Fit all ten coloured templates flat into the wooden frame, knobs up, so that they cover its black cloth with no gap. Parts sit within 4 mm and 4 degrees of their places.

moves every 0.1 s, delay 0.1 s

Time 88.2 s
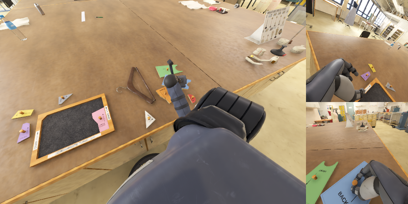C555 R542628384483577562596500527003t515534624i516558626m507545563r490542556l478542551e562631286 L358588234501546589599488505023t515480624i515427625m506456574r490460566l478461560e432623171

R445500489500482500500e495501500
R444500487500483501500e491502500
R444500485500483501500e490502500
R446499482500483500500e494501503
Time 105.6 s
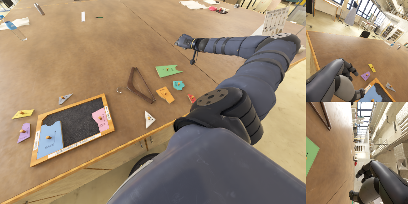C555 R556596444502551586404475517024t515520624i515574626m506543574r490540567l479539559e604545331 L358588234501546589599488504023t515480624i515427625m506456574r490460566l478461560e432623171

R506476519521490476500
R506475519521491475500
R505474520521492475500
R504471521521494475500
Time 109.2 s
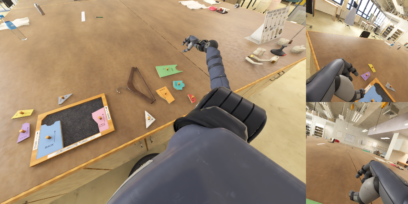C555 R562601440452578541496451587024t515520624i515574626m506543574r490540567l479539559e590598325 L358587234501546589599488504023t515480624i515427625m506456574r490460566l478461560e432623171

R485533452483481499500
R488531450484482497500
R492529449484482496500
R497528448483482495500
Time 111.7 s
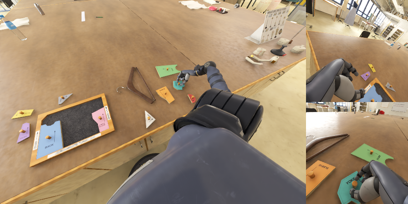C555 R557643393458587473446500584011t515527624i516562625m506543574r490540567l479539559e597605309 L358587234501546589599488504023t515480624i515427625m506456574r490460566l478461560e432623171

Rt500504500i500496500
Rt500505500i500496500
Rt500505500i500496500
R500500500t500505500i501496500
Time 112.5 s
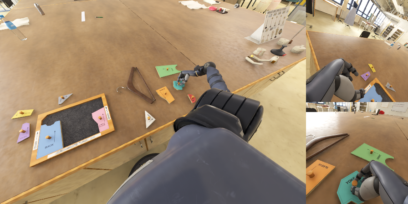C555 R557643393458587473446500584003t515532624i516557625m506544573r490540565l479539558e596605309 L358587234501546589599488504023t515480624i515427625m506456574r490460566l478461560e432623171

R492471502500502500500m500500497r500500497
R484466504500505500500m500500497r500500497l501501498
R475474505500513499500m500500497r500500497l500500498
R469485505500522500500
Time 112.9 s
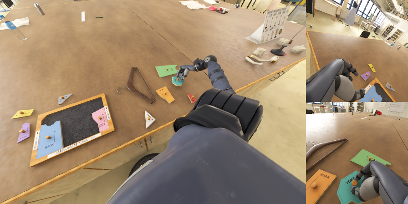C555 R552631395457587476451500587003t515533624i517557625m506544569r491540561l479540555e598603309 L358587234501546589599488505023t515480624i515427625m506456574r490460566l478461560e432623171

R470493504500526501500m500500497r500500497l500500498
R474496504500526501500
R473498504500526500500m500500497r499501498l500501498
R469498505500526500500
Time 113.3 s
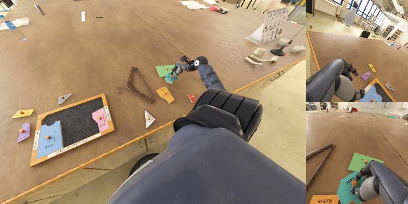C555 R540628398451587493487500599003t515533624i517557625m506544566r491540558l479540553e597607305 L358587234501546589599488505023t515480624i515427625m506456574r490460566l478461560e432623171

R467498506500526500500m500501497r500501499l500501499
R466499506501526500500
R466499506501527500500r500501499l500501499
R466499506500527500500
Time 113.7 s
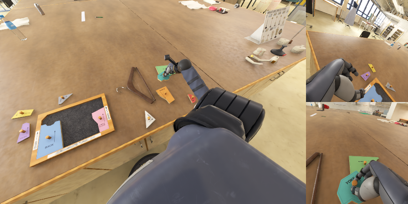C555 R524627401453587515530500595003t515533624i517557625m506545563r490541557l478541552e582617308 L358587234501547589599488505023t515480624i515427625m506456574r490460566l478461560e432623171

R466498507500526500500
R466498507500526500500t502510497r499501499
R465498507500526500500
R465498507501526500500
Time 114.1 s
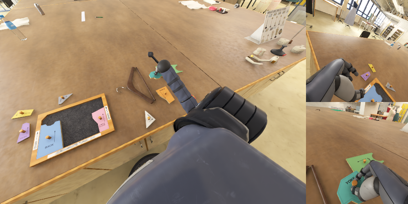C555 R511627404460587530560500580003t516533624i517557625m506545563r490542556l478542551e565621313 L358587234501547588599488505023t515480624i515427625m506456574r490460566l478461560e432623171

R468499506501526500500
R471499505500526499500
R470499505500526499500
R468499506500525500500
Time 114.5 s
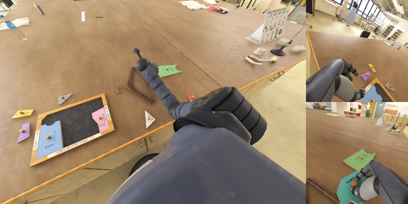C555 R496626407477587544589500546003t516533624i517557625m506545563r490542556l478542551e533620320 L358587234501547589599488505023t515480624i515427625m506456574r490460566l478461560e432623171

R468499507500522500500
R470498507500517500500
R476498505500510500500
R484499503500505500500
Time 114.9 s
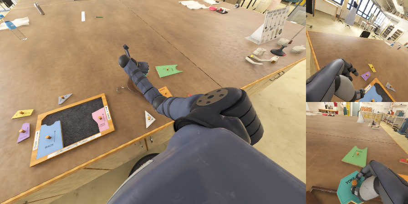C555 R485625410489587549597500523003t516533624i517557625m506545563r490542556l478542551e518613323 L358588234501547589599488505023t515480624i515427625m506456574r490460566l478461560e432623171

R493500501
R498500500
hold
hold
R500500500 L500500499 B500500502
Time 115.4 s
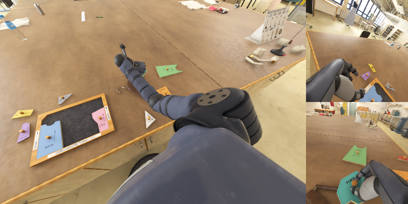C555 R482625410490587549598500521003t516533624i517557625m506545563r490542556l478542551e512609324 L358588234501546589599488504023t515480624i515427625m506456574r490460566l478461560e432623171

B500500509
B500500520
R499499500 L500500499 B500500532
R498499499 L500500498 B500500542
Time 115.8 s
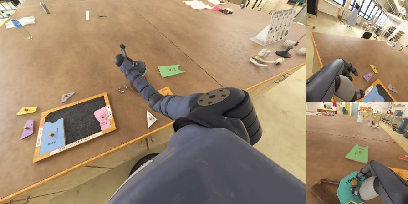C555 R482626410490587549598500521003t516533624i517557625m506545563r490542556l478542551e514609324 L358587234501547588599488505023t515480624i515427625m506456574r490460566l478461560e431623172

R498499499 B500500550
B500500558
L500500499 B500500565
R499499499500499500500 B500500571
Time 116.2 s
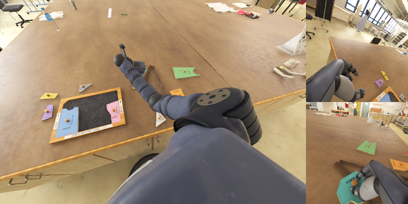C555 R481625410490587549598500521003t516533624i517557625m506545563r490542556l478542551e512609324 L358588234501547588599488504023t515480624i515427625m506456574r490460566l478461560e432623171

R499499499 B500500575
B500500579
R500500500 L500499499 B500500580
B500500580
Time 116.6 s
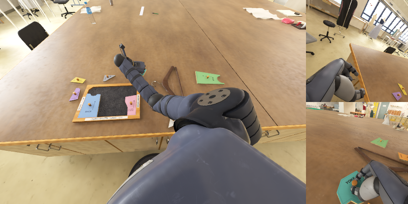C555 R481625410490587549598500522003t516533624i517557625m506545563r490542556l478542551e515609324 L358588234501546589599488504023t515480624i515427625m506456574r490460566l478461560e430623174

B500500578
B500500576
B500500571
B500500565
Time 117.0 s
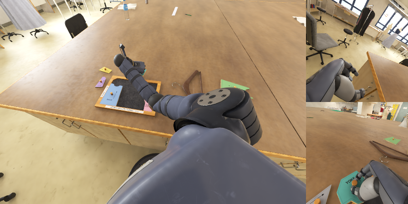C555 R481625410490587549598500522003t516533624i517557625m506545563r490542556l478542551e515609324 L358587233501546589599488504023t515480624i515427625m506456574r490460566l478461560e430623173

R501500500 L501500501 B500500558
B500500551
B500500541
R502500500 B500500531
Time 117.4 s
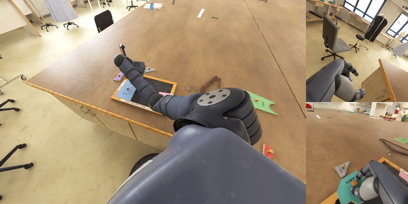C555 R481625410490587549598500522003t516533624i517557625m506545563r490542556l478542551e514609324 L358588234501546589599488504023t515480624i515427625m506456574r490460566l478461560e431623172

L500500501 B500500521
R502500501 B500500510
R502500501 L501499502
hold
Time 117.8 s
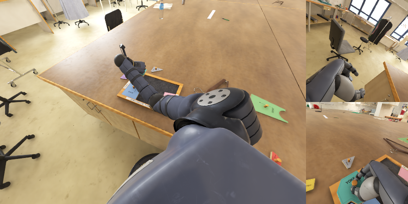C555 R482625411490587549598499522003t516533624i517557625m506545563r490542556l478542551e513609324 L358588234501546589599488504023t515480624i515427625m506456574r490460566l478461560e432623171

hold
hold
hold
R501507500
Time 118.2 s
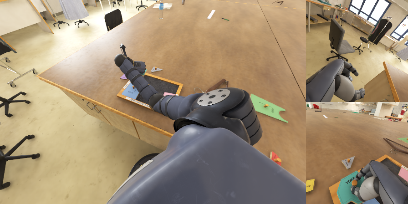C555 R482625411489587549598500522003t516533624i517557625m506545563r490542556l478542551e513610324 L358587234501546589599488504023t515480624i515427625m506456574r490460566l478461560e432623171

R503514500
R504520500500501500500
R504521500
R503517500500501500500
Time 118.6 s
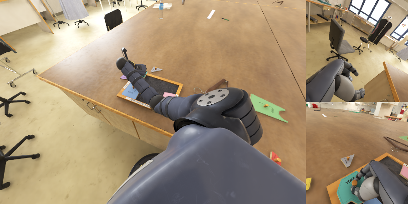C555 R483633411490587549598500521003t516533624i517557625m506545563r490542556l478542551e514612323 L358587234501546589599488504023t515480624i515427625m506456574r490460566l478461560e432623171

R502511500
R501506500
hold
hold
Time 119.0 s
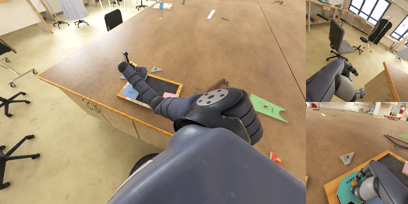C555 R484636411490587549598500520003t516533624i517557625m506545563r490542556l478542551e514612322 L358587234501546589599488504023t515480624i515427625m506456574r490460566l478461560e432623171

hold
R500501500501500499500
R499503499502500498500
R499505499
R499504499501500499500
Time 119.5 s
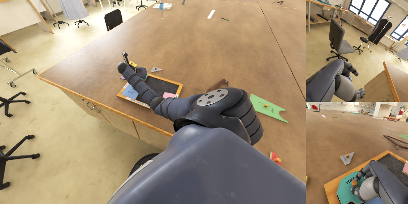C555 R483637411492586550598498520003t516533624i517557625m506545563r490542556l478542551e514612322 L358587234501546589599488504023t515480624i515427625m506456574r490460566l478461560e432623171

R500504500
R500505500
R501506500
R500506500
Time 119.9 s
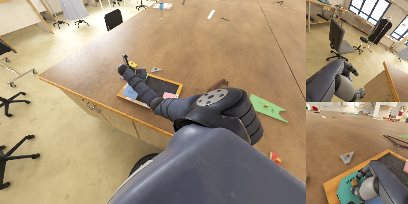C555 R483640411492586551598497520003t516533624i517557625m506545563r490542556l478542551e514613321 L358587234501546589599488504023t515480624i515427625m506456574r490460566l478461560e432623171

R500504500
hold
R500500500
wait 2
Rt501505499i500495498
Rt500499500i500499500
Rt500498500i500501500
Rt500497500i500503500
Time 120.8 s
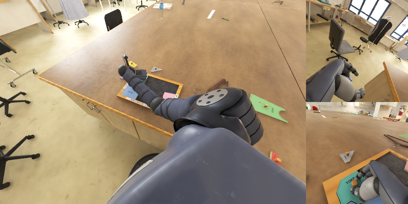C555 R483641411492586551598497520006t516531624i516558625m506545563r490542556l478542551e514613321 L358587234501546589599488504023t515480624i515427625m506456574r490460566l478461560e432623171

R500499500t500497500i500504500
R500496500501500500500t500493500i499510500m500500502r500499502l500499501
R500488500t500491500i499513500m500497504r501497503l500500503
R503482502m500500505r500499506l500499504
R512478511500500501500m500500506r500500504
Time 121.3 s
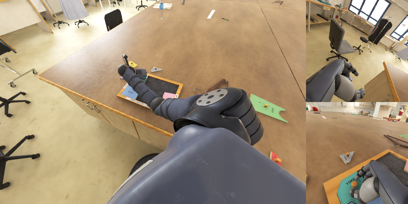C555 R483639411492585552598497520017t516524624i516568625m507544565r490540558l478541552e514613321 L358587234501546589599488504023t515480624i515427625m506456574r490460566l478461560e432623171

R524479522501500501500m500500506r500499503l501498505
R534486531503500501500m500500505r500500502l501498503
R539495536505499502500m500500503r500500502l501499503e525496516
R540500537505499503500m500500502r500500502e527496515
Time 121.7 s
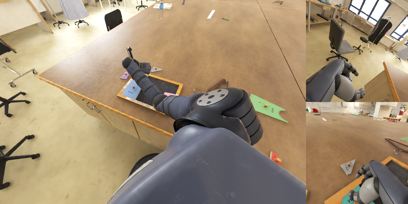C555 R492630419491584553598498520023t516521624i515573625m507543572r490539563l479539558e519611326 L358587234501546589599488504023t515480624i515427625m506456574r490460566l478461560e432623171

R539502536505499503500r500500502
R534507531l500500501
R527511525502500501500r500501501
R516514514
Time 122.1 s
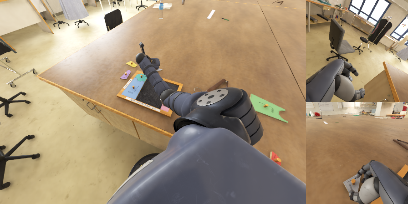C555 R510632436487580558598500521023t516520624i515573625m507543574r490540565l479539560e529608333 L358587234501546589599488504023t515480624i515427625m506456574r490460566l478461560e432623171

R507515505501500500500
R501510500
hold
hold
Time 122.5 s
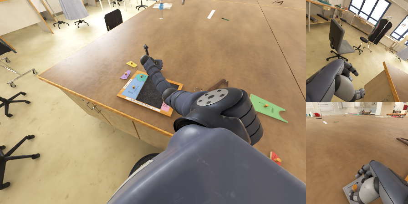C555 R513637439487580559598500521023t516520624i515573625m507543574r490540566l479539560e530608333 L358588234501546589599488504023t515480624i515427625m506456574r490460566l478461560e432623171

R500500500
R500501500t500503500i500496500
R500506501t500504500
R500511501i500495500
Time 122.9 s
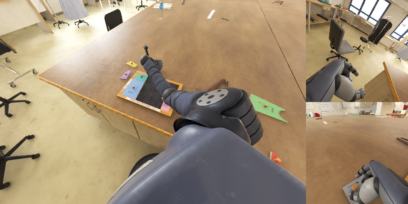C555 R513638439487580559598500521019t516523624i515571625m507543574r490540566l479539560e530608333 L358587234501546589599488504023t515480624i515427625m506456574r490460566l478461560e432623171

R499512500t499503500i499495500
R500511500t499503500i499495500
R500508500t500503500i500495500
R500505500t500503500i501495500
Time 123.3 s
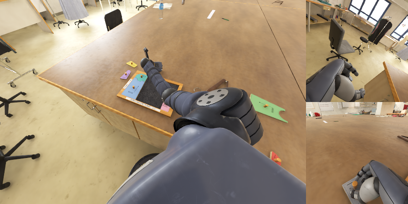C555 R513643439487580559598500521013t515526624i515565626m507543574r490540566l479539560e530609333 L358588234501546589599488504023t515480624i515427625m506456574r490460566l478461560e432623171

R500502500t500504500i501495500
Ri501495500
Rt500504500i500495500
Rt500504500i500495500
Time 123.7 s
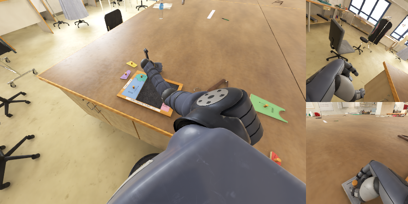C555 R513643439487580559598500521006t515530624i516559626m507543574r490540566l479539560e530609333 L358588234501546589599488504023t515480624i515427625m506456574r490460566l478461560e432623171

Rt500504500i500494500
R500499500t500501500i500497499
R500492500t500505498i501493497m500500499r500500499l500500499
R501482498t501510497i502490496m500500497r500500497l501500497
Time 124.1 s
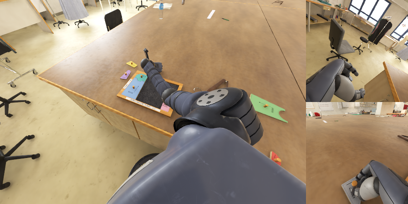C555 R513643439487580559598500521005t515531625i516557626m507543574r490540566l479539560e530609333 L358588234501546589599488504023t515480624i515427625m506456574r490460566l478461560e432623171

R504471491500498500500t501512496i502490496
R508467483500494500500t501512497i502489496m500500497r500500497l501501497
R513474476500485500500m500500497r500500497l501500497e537521482
R516486472500477500500m500500497l500500498e550523476
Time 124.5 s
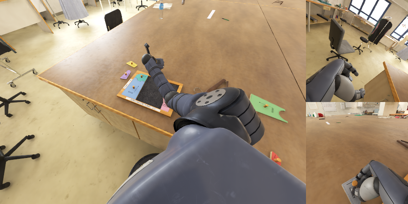C555 R516630432481580558595500532003t515532624i516556625m507544570r490540561l479540556e539614328 L358588234502546589599488504023t515480624i515427625m506456574r490460566l478461560e432623171

R516494474500474500500m500500497r500500497l500500498e553518474
R513498477500473500500e551511476
R513499476500473500500m500500497r500501497l500501498e553506476
R515500472500473500500
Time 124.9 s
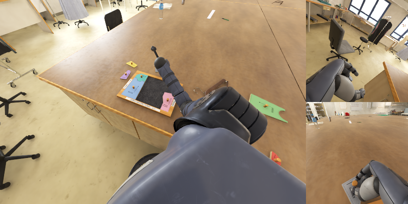C555 R521629421461580546575500566003t515532624i516556625m507544567r490540558l479540553e561620317 L358588234502546589599488504023t515480624i515427625m506456574r490460566l478461560e432623171

R516500471500473501500m500500497l500501498
R516500471500473501500
R515499471500473500500t502511497m500501498r499501499l500501499
R515500471500473500500
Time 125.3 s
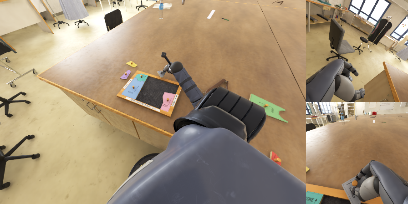C555 R527628407446580527544500590003t515532624i516556625m507544564r490541557l478541552e583616307 L358587234501546589599488504023t515480624i515427625m506456574r490460566l478461560e432623171

R514500472499473500500
R514500473499473500500r500502499
R513500476500473501500
R512501479500473501500
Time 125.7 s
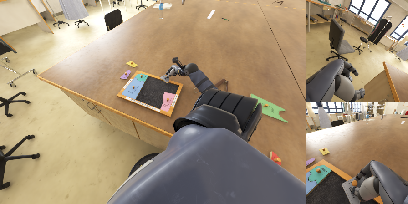C555 R532629395440580503505500600003t516532624i516556625m507545563r490543556l478542551e601605300 L358587234501546589599488504023t515480624i515427625m506456574r490460566l478461560e432623171

R512502477499473500500
R513504474499474500500
R513509473500481501500
R512515475500488501500
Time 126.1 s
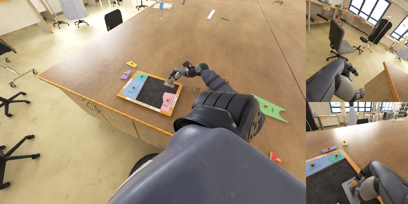C555 R538630383442580482470500595003t516532624i516556625m507545563r490543556l478542551e608598297 L358587234501546589599488504023t515480624i515427625m506456574r490460566l478461560e432623171

R507518484500494500500
R502516494
R500509499
R500503500499500500500
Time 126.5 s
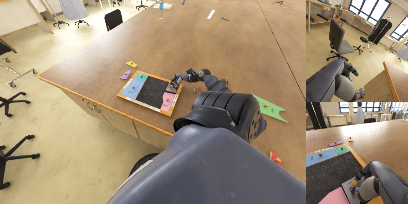C555 R539636379443580479465500594003t516532624i516556625m507545563r490543556l478542551e607600293 L358587234501546589599488504023t515480624i515427625m506456574r490460566l478461560e432623171

hold
R500500500
R500500500500499500500
R499502501500497500500
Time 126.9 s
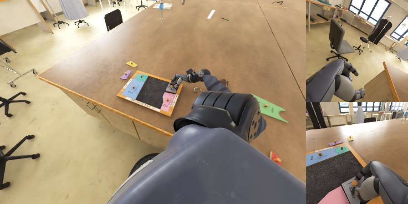C555 R540637379443579478464500593003t516532624i516556625m507545563r490543556l478542551e607601294 L358587234501546589599488504023t515480624i515427625m506456574r490460566l478461560e432623171

R499504502500496500500
R499505502
R500506501
R500507499
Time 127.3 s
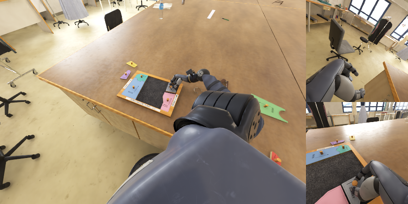C555 R539639379444579476461500592003t516532624i516556625m507545563r490543556l478542551e606601295 L358587234501546589599488504023t515480624i515427625m506456574r490460566l478461560e432623171

R500508499
R501506498
R501503498
R500501498
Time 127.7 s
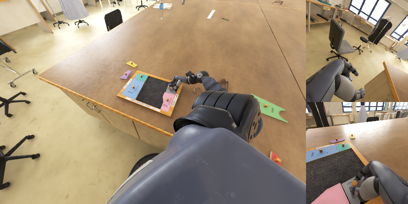C555 R539641379444579476461500592003t516532624i516556625m507545563r490543556l478542551e606602294 L358587234501546589599488504023t515480624i515427625m506456574r490460566l478461560e432623171

hold
Rt501510497i501491497
Rt501506498i501495498
Rt500504499i500497499r500500501 L499501501
R500500500500499501500t500501500i500499500r500500501 L494505507499499500500
Rt500499500i500500499r500500499 L487509514498496500500
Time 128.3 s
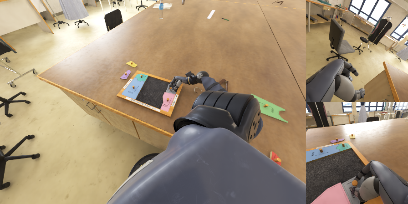C555 R539641378444579476461500592004t516532624i516557625m507545563r490543556l478542551e606602294 L358588234501546589599488504023t515480624i515427625m506456574r490460566l478461560e432623171

Rt500498500i500501500r500500499 L479515522495490501500
Rt500497500i500503500 L473521529493485501500
R500499500t500496500i500504500 L469523534491481501500
R500496500t499487500i499514500m500500502r500500503l500500503 L467524536489479500500
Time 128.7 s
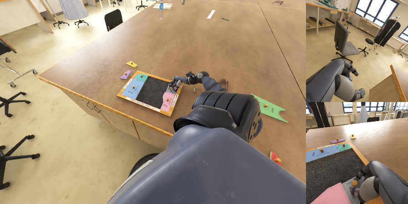C555 R539641378444579476460500592008t516530624i516559626m507545563r490543556l478542551e606602294 L347596245487553584597490521023t515480624i515427625m506456574r490460566l478461560e427624182

R500488500t500489500i499513500m500499507r500499504l500499503 L466525538489478500500
R500478500t500495500m500499505r500498507l501498506 L465526539490479499500
R499466501500501500500m499500506r500499504l501499503 L464527540490479498500
R496457501500502500500m499500505r500500503l500500503 L463527540490479497500
